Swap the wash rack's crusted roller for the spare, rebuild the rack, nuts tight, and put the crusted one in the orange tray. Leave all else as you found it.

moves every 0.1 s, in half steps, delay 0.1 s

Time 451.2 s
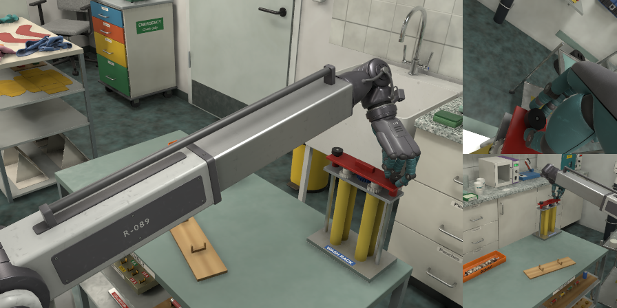C529 R593637467500600500549500413023t513527622i524566623m506565623r492529564l483531556e556590474

R500498498500418500500t501499500i500501500m500501500r500500499
R498498498500400498500t500496500i500505500m500505500r501500500
R500500498500396498500t500495500i500506500m500507500r500501504l499501504
R500500498500396498500m500505500r499501506l500500505
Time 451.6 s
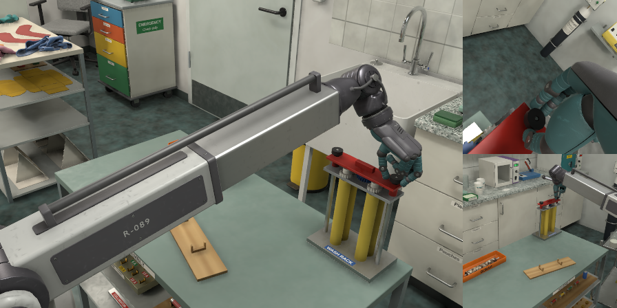C529 R592637467499600500592501462030t514524622i524570623m506569623r493529565l483532557e546590460

R500500498500398498500t501499500i500502500l500500507
R500500498500396498500r500499506l500500509
R503500497502396498500r500500506
R503500497502398500500
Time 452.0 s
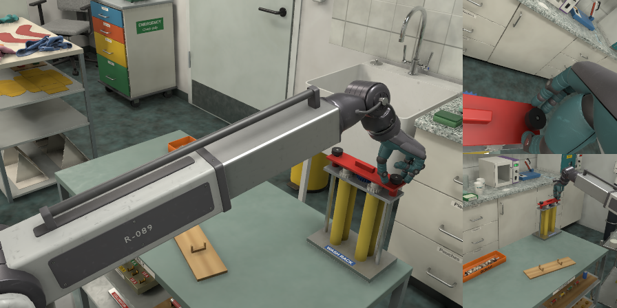C529 R592637467500600499593501536034t515523622i524572623m506572623r492529574l482531566e547591442

R503500497502396500500r499501502
R502502498502396500500r499501502l500501502
R502502498502396500500l500501502
R502500498502396500500r500501502l500501502
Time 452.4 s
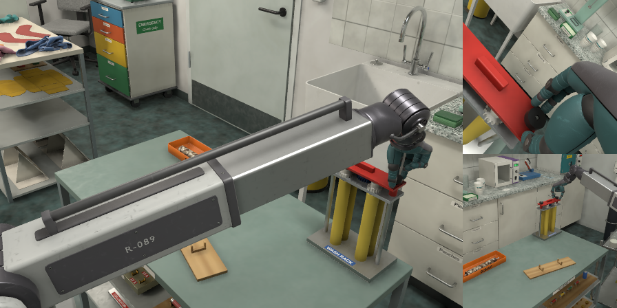C529 R592637467501600499543501590034t515523622i524572623m506572623r491531577l482532569e561591431

R502500500502402502500
R504500499502438502500l500500501
R502500500502476502500l500500501
hold
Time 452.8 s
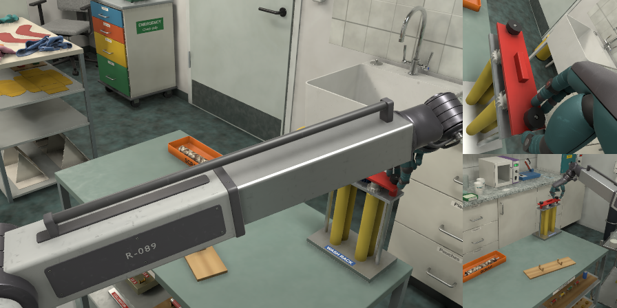C529 R593637467501600500497500600034t515523622i524572623m506572623r491531579l482532570e574590430

hold
hold
hold
Rt500502500i500495500m500499500
R502500500500502500500t500506500i500492500m500495500
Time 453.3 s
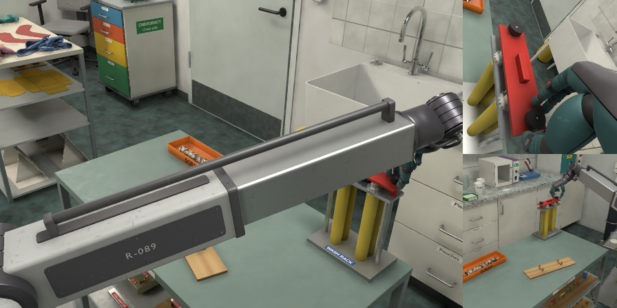C529 R593637467500600501497499600033t515523622i524572623m506572623r491531579l482532570e574590430

Rt500509499i500492499m500492500
R500500500500508500500t500505500i500492499m500490500
R500500498500544500500t500499500i500498500m500495500
R500500498500582500500t500502499m500500499r500500499
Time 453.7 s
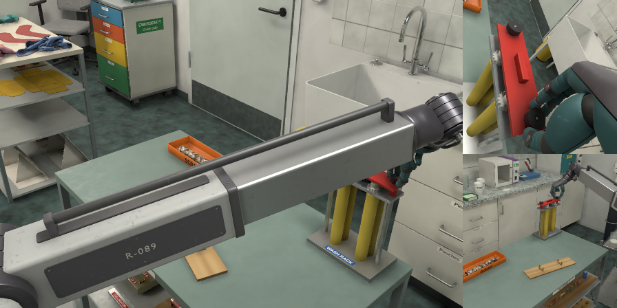C529 R593637467500600500512500599022t514527622i524565623m506564623r491531579l482532570e571591430

R500500498502598500500t502509497i499496499m500499498r500500497l501500499
R500500498502602500500t502515495i498492498m500495497r500499496l501499496
R500498498500604500500t503515495i498492498m500493497r500499496l502499496
R500498500500604498500t503514496m500494498r500499496l502499496
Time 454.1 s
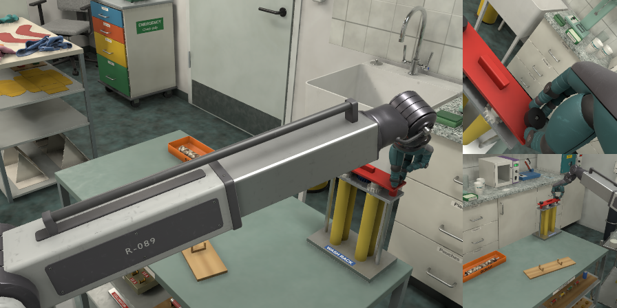C529 R593637467498600500576501565019t514530621i524564623m506564622r491531575l482532567e553591435

R500498500500604498500i499491498r500499496l502500496
R500498500500602498500r500499496l501499496
R502498500498602500500r500499496l501499496
R502498500498604500500r500499496l500499496
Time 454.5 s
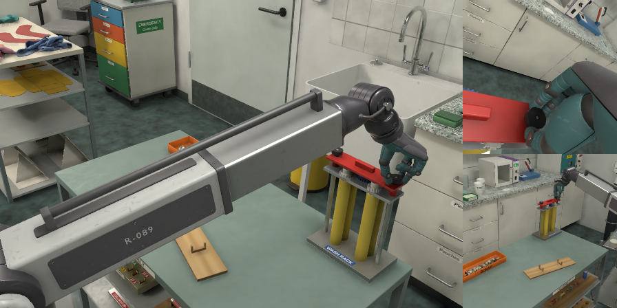C529 R593638467499600501600501505019t514530621i524564623m506563622r492530572l484531562e545591450

R502498500500606500500r500499496
R502498498500604500500r500499496l500500498
R502500498498604502500r500500496l500501498
R502498498498598502500
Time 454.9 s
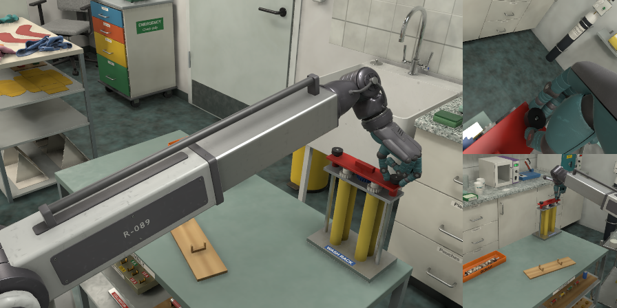C529 R592637467500600502575501434019t514529622i524564623m506563622r492528568l483530558e551591469

R502498498498562502500r500500496
hold
R503498497500504500500
Rt504512496i498493498m500496499r500500497
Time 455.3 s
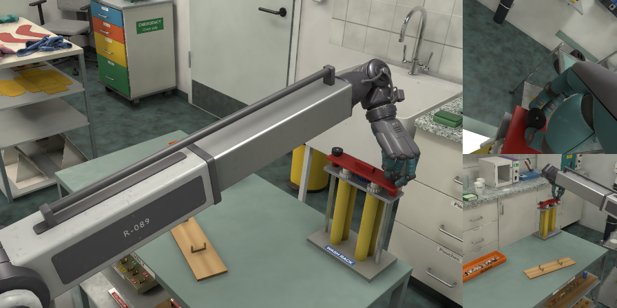C529 R592637467500600500547500411019t513529622i524564623m506563622r492528565l483531557e557590474

Rt504510497i499495499m500498500l501500500
Rt505512496i499494498m500497499
Rt505514496i499493499m500496499
Rt504515495i498492498m500495498
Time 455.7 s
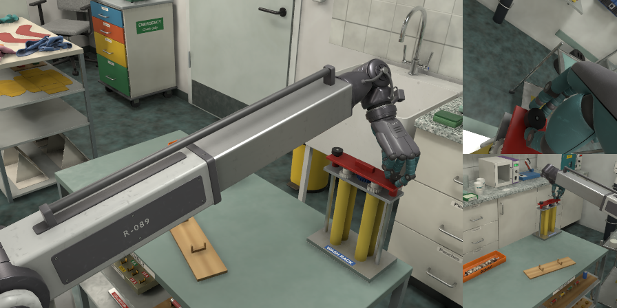C529 R592637467500600501546500411020t514529622i524564623m506563622r492528564l483531556e557590474

hold
hold
Rt504515495i499492498
hold
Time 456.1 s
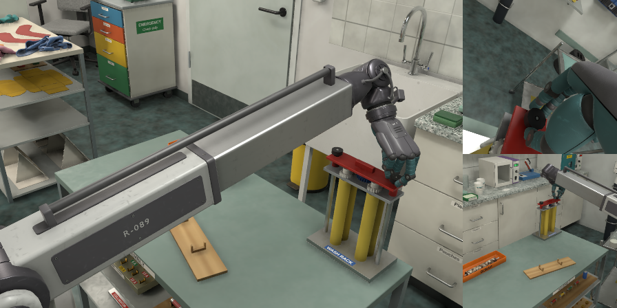C529 R592637467500600501546500411019t514529622i523564623m506563622r492528564l483531556e557590474

hold
hold
hold
hold
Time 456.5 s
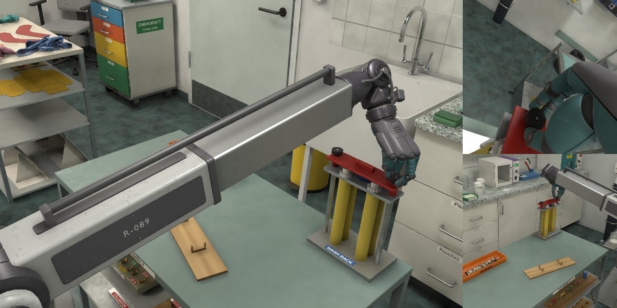C529 R592637467500600501546500411019t514529622i524564623m506563622r492528564l483531556e557590474

hold
R502498498t502509497i499496499m500498499r500500499
R502496500t500501500i500499500m500499500r500500499
R502496500500498500500t500499500i500501500m500501500r499500500
R502498498500490500500r499500500
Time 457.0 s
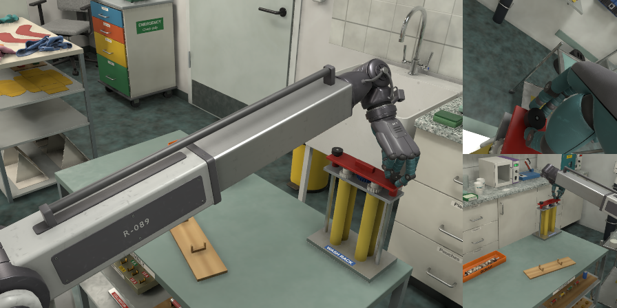C529 R592637467500600501546500411021t514528622i524565623m506564622r492528564l483531556e557590474

R502498498500456500500t501499500i500501500m500501500r500500499
R500500500500420500500i500501500m500501500r500500499
R498500498500402500500t500496500i500504500m500504500
R500498498500396498500t500496500i500506500m500507500r500500504l500500506
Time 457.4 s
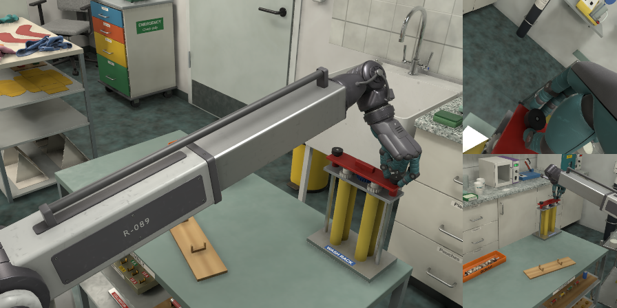C529 R592637467499600500583501444025t514526622i524567623m506566623r492528564l483531556e548590465

R500498500500396498500m500506500r499502509l500500505
R500500498500396498500t501499500i500502500m500503500l499501509
R500502498500396498500r500501504l500500505
R503500497502398498500r500501503l500500506
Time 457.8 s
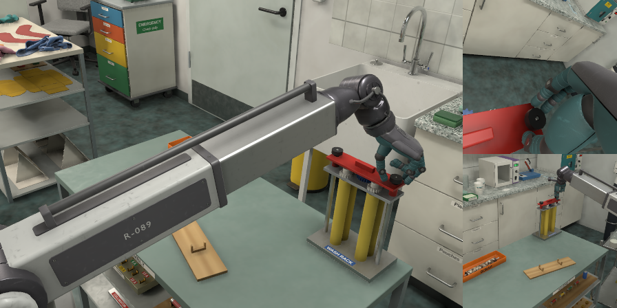C529 R592637467499600499598501517033t515523622i524571623m506572623r491530573l482531564e545591446

R503500497502396500500r500501503l500500505
R503500497502398500500r500501503
R503500497502398500500r500501503
R502502498502396500500l500501502
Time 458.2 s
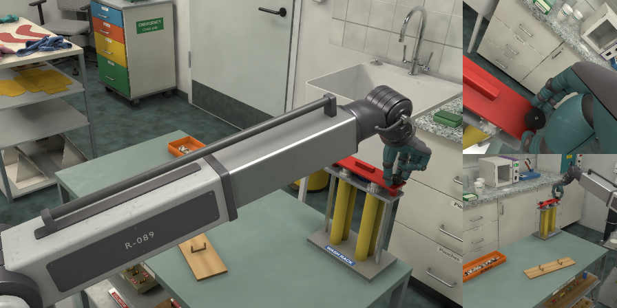C529 R592637467500600499567501574033t515523622i524571623m506572623r492531577l482531568e557590433

R502502498502396502500l500501502
R502500500502402502500
R504500499502438502500
hold
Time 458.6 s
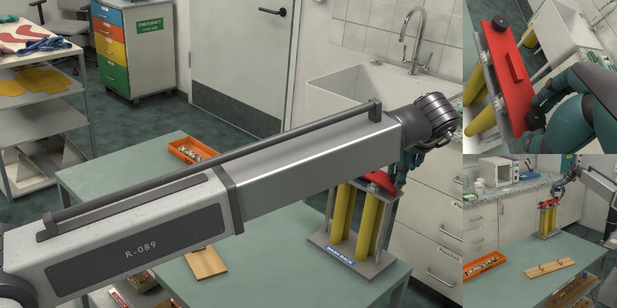C529 R593637467501600500499500600033t515523622i524571623m506572623r492532578l482532570e574590430

hold
hold
hold
hold
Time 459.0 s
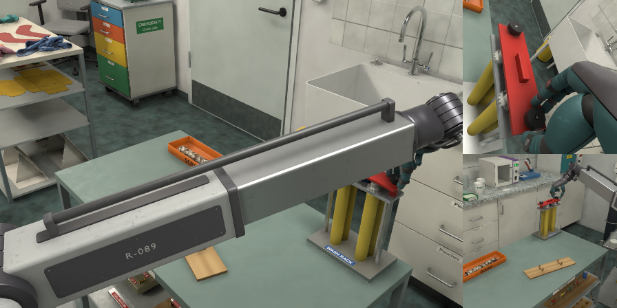C529 R593637467500600500498500600033t515523622i524571623m506572623r492532578l482532570e574590430

R500500500t500502500i500498500m500499500
Rt500505500i500494500m500496500
R500500500500502500500t500509500i500491500m500492500
R500500500500508500500t500510500i500494500m500490500
R500500500500544500500t500504500i500499500m500496500
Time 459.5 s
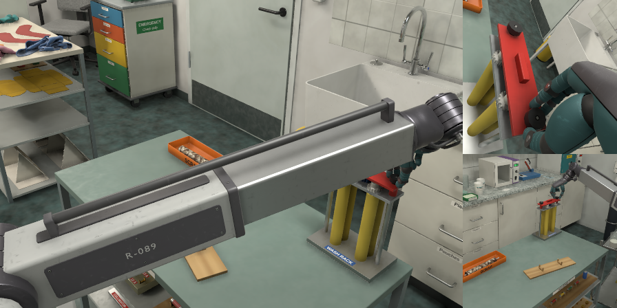C529 R593637467500600500501500600022t515529623i524565623m506565623r492532578l482532570e574591430

R502500498500582500500t501503499i499497500m500500499
R500500498502598500500t502509497i499493499m500499499r500499497l501500499
R500500500502602498500t504514495i498491498m500495498r500499496l501499496
R500500500500604498500t504515495i498491498m500494498l502499496
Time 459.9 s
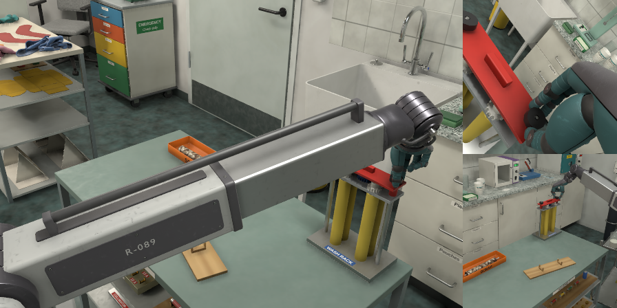C529 R593637467499600500569500572019t513530622i524564623m506564622r492531576l483531567e557591432

R500498500500604500500t504516495i498490498m499493498r500499496l502499496
R500498502500604500500i499489498r500499496l501500496
R500500502500604498500r500499496l501499496
R500500500500604498500t505516495m500495498r500499496l501499496
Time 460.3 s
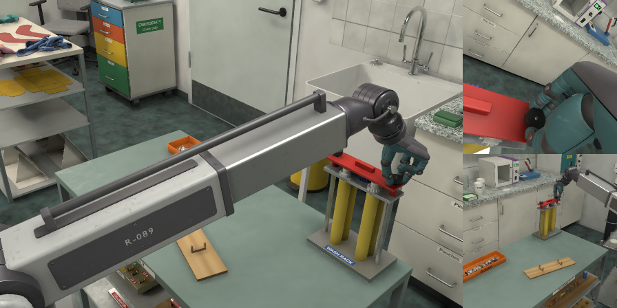C529 R593637467499600501599501514018t512530622i525563623m506563622r492530572l484531563e545591446

R500500500498604500500i498491498r500499496l501500496
R502500500498604502500
R502500500498604500500t506517494r500499496
R502500500498604500500r500499496l500500498
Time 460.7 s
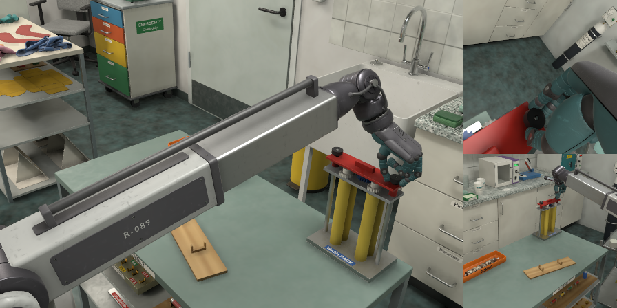C529 R592637466500600501581501442018t513530622i524563623m506563622r492529569l484530559e548591465

R502500500500598502500
R504500499500562502500r500500496l500501499
R504498499498524502500
hold
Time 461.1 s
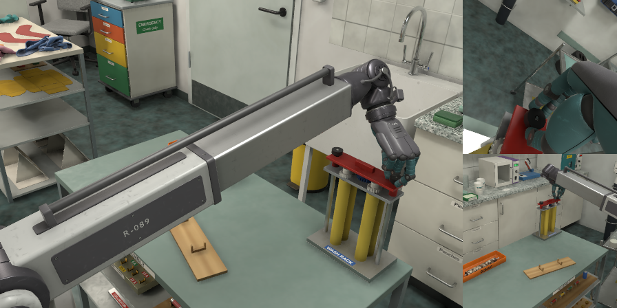C529 R592637467500600501546501411018t513530622i524564623m506563622r492528565l484531557e557590474

hold
Rt507517494i498490498r500501498
hold
hold
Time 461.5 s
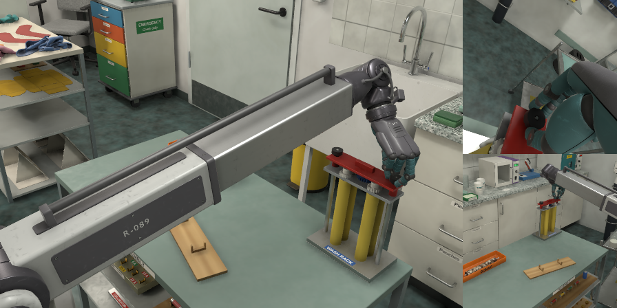C529 R592637467500600500546500411018t513530622i524564623m506563622r492529565l484531556e557590475

hold
hold
hold
hold
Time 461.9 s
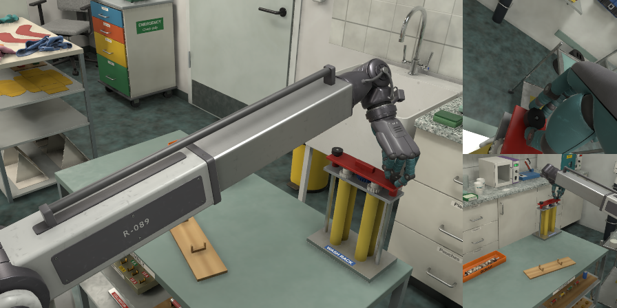C529 R592637467500600500546500411019t513530622i524564623m506563622r492529565l484531556e557590475

hold
hold
hold
hold
Rt507515495i498492498
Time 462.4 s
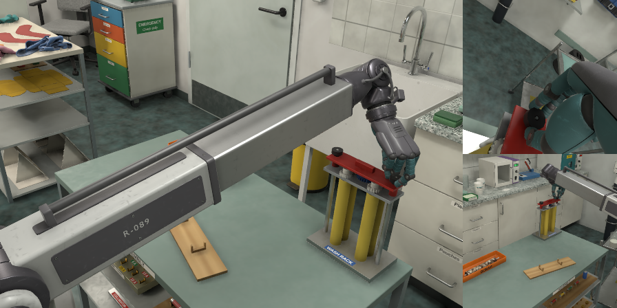C529 R592637467500600500546500411019t513530622i524564623m506563622r492529565l484531556e557590475

R502498500t503506498i499497499m500498499r500500499
R502498500500498500500t499500500i501500500m500501500r500499500l500500499
R502498498500490500500t499499500i501500500r499500500l500500499
R502498498500456500500t500499500i500501500m500501500r500501500l500500501
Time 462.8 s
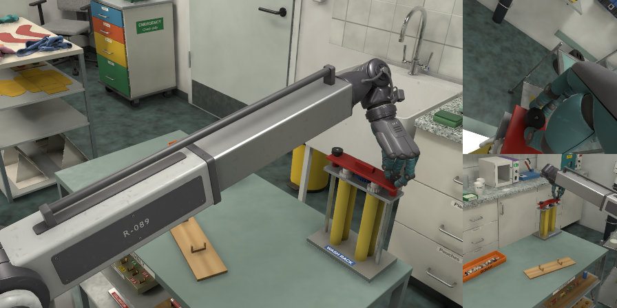C529 R592637467500600500549500413021t513528622i525565623m506564622r492529565l483531556e556590474

R502498498500420500500m500501500r500501500l500500501
R500498498500400498500t500498500i499502500m500502500
R500500498500396498500t500495500i499507500m500507500r500500502l500500502
R500500498500396498500t501494500i500506500m500508500r500499505l500499506
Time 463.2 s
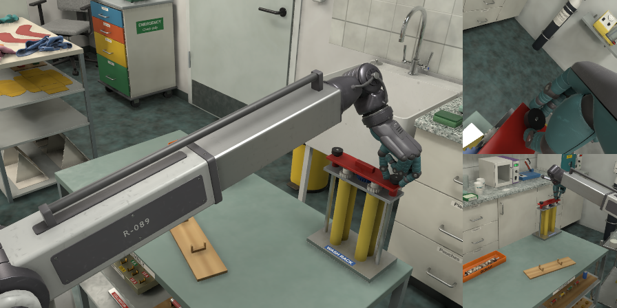C529 R592637467499600500588500453025t514527622i524567623m506566622r492529565l483531556e546591460

R500500498500396498500t501497499m500505500r499500506l499500510
R500500498502398498500m501501500r499500506l499500506
R503500497502398500500t501501500l500500505
R503500495502396500500r500501503l500501506
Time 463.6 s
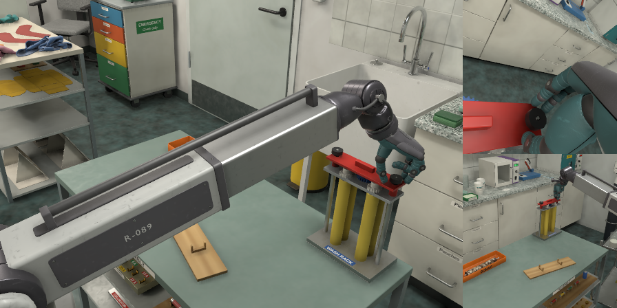C529 R592637467500600499596501527034t514523622i524572623m506572622r492529573l482531564e547591442

R503500497502396498500r500501503
R503500497502398500500r500501503l500502504
R504500499502398500500i500499500r500501502l500501502
R504502499502396500500l500501502
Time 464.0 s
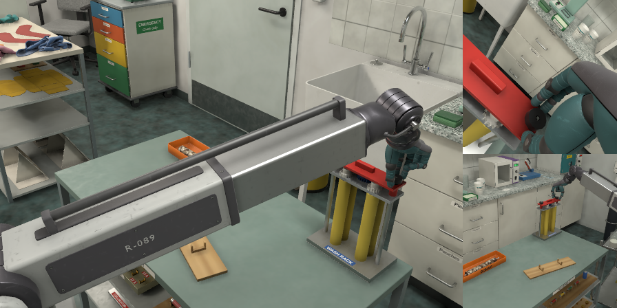C529 R592637467500600499552500586034t515523622i524572623m507572622r492530577l482532569e561591431

R502502498502402502500
R502500498502436502500
hold
hold
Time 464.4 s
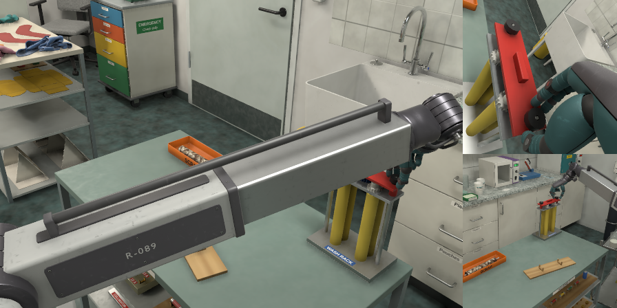C529 R593637467501600501498499600033t515523622i524571623m507572622r492531578l481532570e574591430

hold
hold
hold
hold
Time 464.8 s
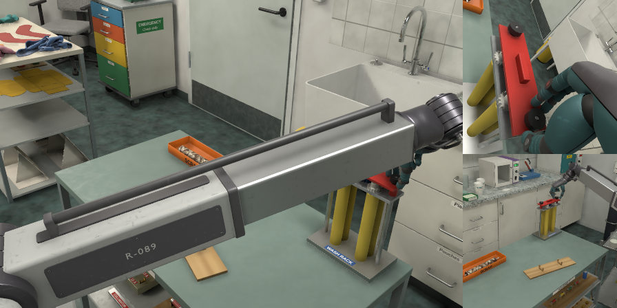C529 R593637467500600501498499600033t515523622i524571623m507572622r492531578l481532571e574591430

Rt500502500i500495500
Rt500506500i500492500m500496501
R502500500t500509500i500491499m500492500
R502500500500502500500i500493499m500489500
Rt500500499i500498500m500495500
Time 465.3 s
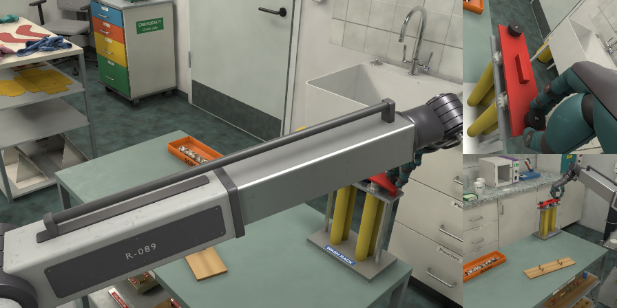C529 R593637467500600501498499600022t515528623i524564623m507565623r492531578l481532571e574591430

Rt500503499i499498500m499500500
R500502498500504500500t502518494i498491498m499493497r500500498l501500498
R500500498500516500500t504533486i497483495m499485493r500499496l502499496
R502500498500530500500t505536483i497480494m499483492
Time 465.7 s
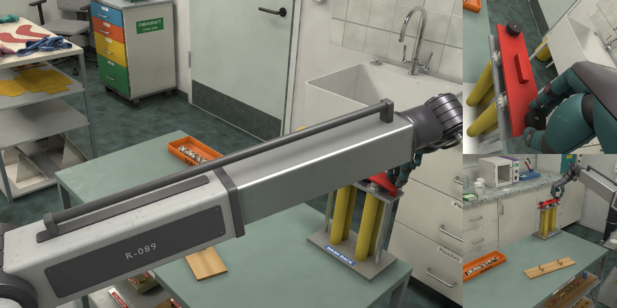C529 R593637467500600501507499600018t515530622i524563623m506564623r492531576l482532568e573591430

R502500500500536500500t504529487i497484495m500487493r500499496l502499496
R502498500500536500500m500487494r500499496l502499496
R502498500500536500500r500499496
R500498498500536500500t504530486i497484495r500499496l501499496
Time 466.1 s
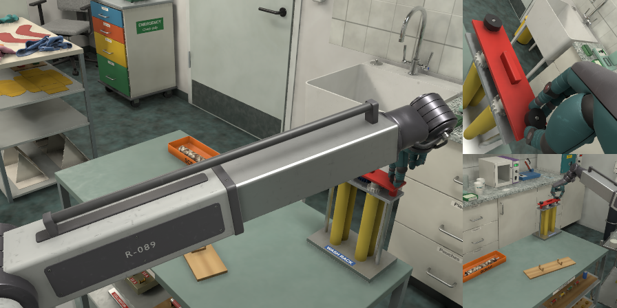C529 R593637467499600500533500594018t515530622i524563623m506563622r492529572l484530563e566591430

R500498498500536498500t505532485i497482495m499486494r500499496l500499496
R502498498500536498500t505533483i497481494m499484492r500499496
R502498500502538500500t506535482i496479494m499483492r500499496l500500498
R502498500502536500500t506535481i496479493r500499496l501501498
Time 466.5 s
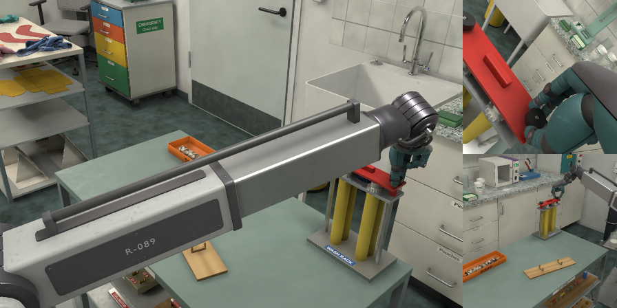C529 R593637467500600501555500584017t514531622i525563623m506563622r492528568l483530559e558591432

R502498500500536500500t506538479i495478492m499482491r500500496
R502498498500536500500t506536481i496480493m499483492l500501499
R502498498500536500500t506534483i496481494m500484493l500501499
R502498498500536500500
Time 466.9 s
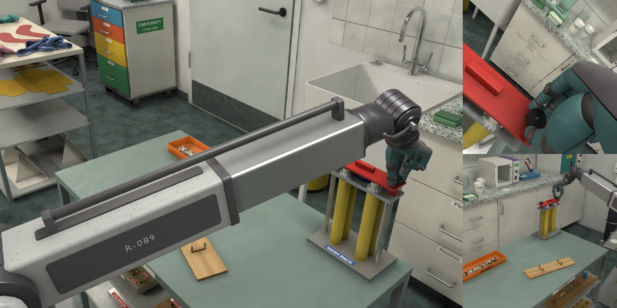C529 R592637467499600501577500563017t514531622i526562623m506563622r492528565l483531557e553591435

R502498500500538498500i495481494r499501498
R502498500500538500500
R502498500500536500500t506530486i495483495m499486494
R502498498500536500500t506528487i496484495m499487494r500500498
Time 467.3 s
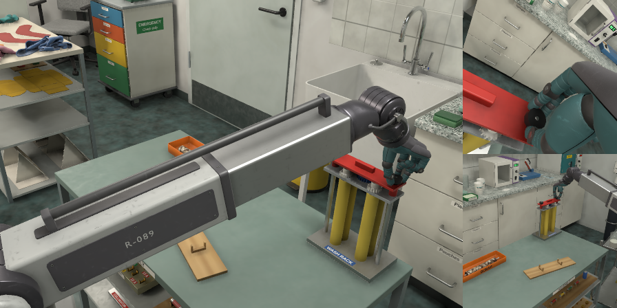C529 R593637467500600501590500543017t514531622i525563623m507563623r492529564l483531556e548591440

R502498498500536500500
R502498500498536500500t505527488i496484495m499488494
R502498500498536500500t506529487i496483495m499487494
R502498498500536500500t506532484i496482494m499486493
